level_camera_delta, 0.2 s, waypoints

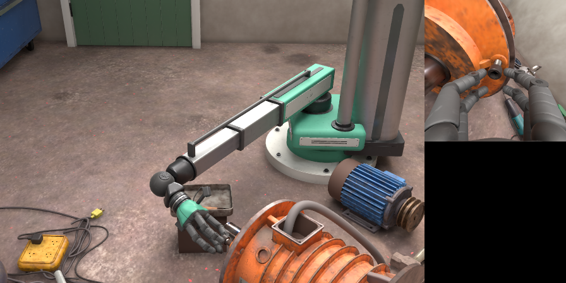R 11 915 1007, 66 30 -69, -43 -60 -67, 29, tips 18 -22 147, 18 23 147, -18 22 146, -18 -21 146. Camera 1184, 0 51 86, 100 1 0

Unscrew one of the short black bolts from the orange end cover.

R505503506535516466499t500500500i500500500m500500500r500500500
